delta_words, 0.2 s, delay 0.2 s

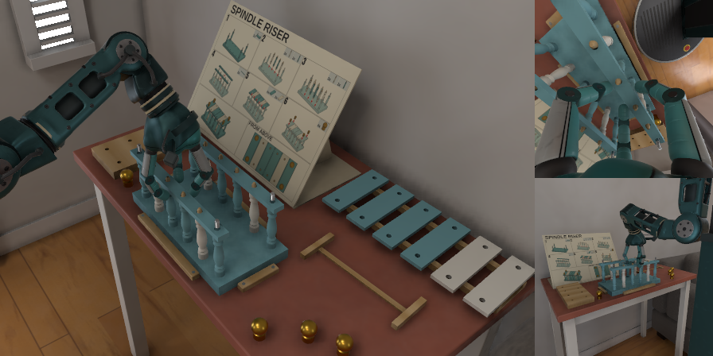R -146 634 780, 2 100 -1, -92 2 38, 39, tips 0 -28 152, 24 14 154, -24 14 152. Base. Camera 763, 1 62 78, 100 -1 0

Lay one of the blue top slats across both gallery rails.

R right 0 open 10t500498501i502500499m489506501 B500500500
